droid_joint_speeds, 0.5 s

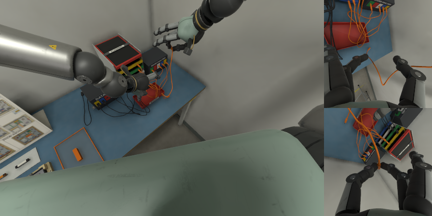R joints 133 53 -116 123 -52 6 89, 555 -144 357, 46 39 -80, 13 86 49, 3, tips 0 -9 145, 23 77 145, 0 12 147, -23 81 144. L joints 119 25 -126 132 -28 -33 -68, 492 -32 227, 53 -50 -69, 13 -75 65, 59, tips 0 46 145, 23 -98 133, 0 -31 147, -23 -103 129. Torso joints 791. Base. Camera 119 -14 660, 47 -9 -88, -19 -98 0

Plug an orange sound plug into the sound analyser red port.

[0.29, -0.15, -0.05, -0.10, -0.16, 0.03, -0.97, 1.00, 0.000, 0.000, 0.000, 0.000, 0.000, 0.000, 0.000, 0.000, 0.000, 0.000, 0.000, 0.000, -0.14, -0.73, -0.07, 0.08, -0.26, -0.83, -0.73, 0.71, 0.000, -0.020, 0.000, 0.000, 0.000, 0.000, 0.000, 0.002, 0.000, 0.000, 0.000, 0.000, -0.001, 0.000, 0.000, 0.000]
